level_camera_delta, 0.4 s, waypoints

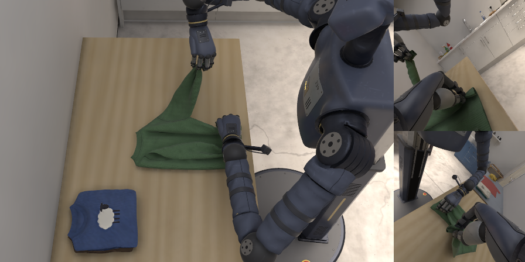R 77 1104 966, 0 100 0, 30 0 -96, 0, tips 15 37 125, 19 53 126, 6 51 127, -13 47 122, -28 49 109. L 173 1296 845, -1 90 44, 2 44 -90, 0, tips 16 -44 125, 22 -57 127, 2 -47 126, -13 -47 121, -28 -49 109. Base. Camera 1327, 4 84 54, 100 -4 0

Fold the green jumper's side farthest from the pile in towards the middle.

R501520533500487500500t504530487i501484494m500489494r500500500l500501500 L500499501499500500500t502470487i497520492m502508496r500500500l500500500 B500500500
